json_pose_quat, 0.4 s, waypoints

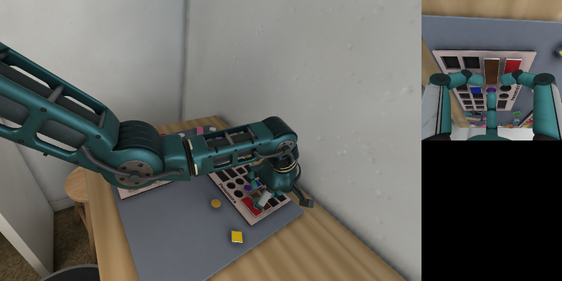R 638 -102 37, -3 22 -97, -90 42 12, 33, tips 0 -25 137, 22 13 137, -21 12 136. Base. Camera 283 -324 476, 47 66 -58, 86 -50 12
{"arm": {"position": [0.638, -0.102, 0.037], "rotation": [0.049, -0.530, 0.840, 0.101], "gripper": 0.033, "thumb": [0.000, -0.025, 0.137], "index": [0.022, 0.013, 0.137], "middle": [-0.021, 0.012, 0.136]}, "base": [0.000, 0.000, 0.000]}

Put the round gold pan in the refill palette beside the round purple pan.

{"arm": {"position": [0.523, -0.050, 0.032], "rotation": [0.057, -0.386, 0.917, 0.077], "gripper": 0.039, "thumb": [0.000, -0.028, 0.137], "index": [0.024, 0.014, 0.137], "middle": [-0.025, 0.014, 0.136]}}
